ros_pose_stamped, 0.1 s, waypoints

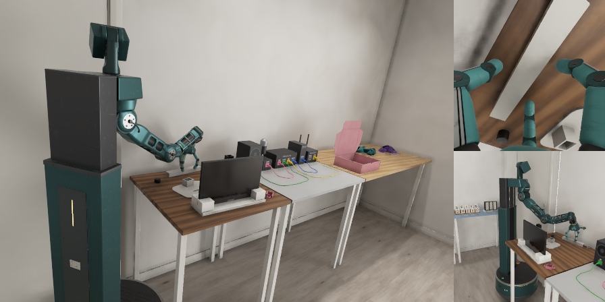R 635 -66 822, 0 0 -100, -48 -87 -1, 86, tips 0 -52 152, 44 26 153, -45 26 152. Base. Camera -874 -708 1408, 93 24 -27, 28 -95 11
pose: {position: {x: 0.6353, y: -0.0661, z: 0.8216}, orientation: {x: -0.968, y: 0.250, z: -0.001, w: 0.003}}
gripper: {position: 0.0863}
thumb: {thumb_x: 0.0000, thumb_y: -0.0515, thumb_z: 0.1525}
index: {index_x: 0.0444, index_y: 0.0257, index_z: 0.1525}
middle: {middle_x: -0.0447, middle_y: 0.0258, middle_z: 0.1524}
base: {forward: 0.0000, left: 0.0000, turn_left: 0.000}

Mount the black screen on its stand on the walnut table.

pose: {position: {x: 0.6348, y: -0.0669, z: 0.8025}, orientation: {x: -0.969, y: 0.249, z: -0.005, w: -0.001}}
gripper: {position: 0.0712}
thumb: {thumb_x: 0.0000, thumb_y: -0.0485, thumb_z: 0.1525}
index: {index_x: 0.0414, index_y: 0.0236, index_z: 0.1525}
middle: {middle_x: -0.0417, middle_y: 0.0238, middle_z: 0.1524}
base: {forward: 0.0000, left: 0.0000, turn_left: 0.001}
